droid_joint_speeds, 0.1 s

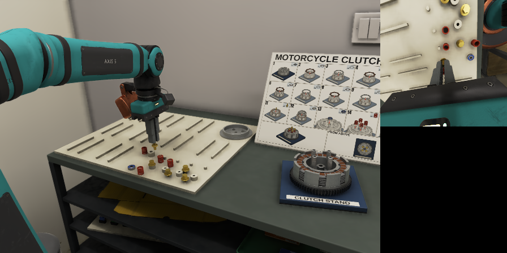R joints 3 -17 118 0 78 -80, 481 -18 936, 1 0 -100, -98 21 -1, 6. Camera -292 -443 1312, 86 35 -37, 35 -94 -6

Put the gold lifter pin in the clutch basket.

[0.00, 0.00, 0.00, 0.00, 0.00, 0.00, 1.00]
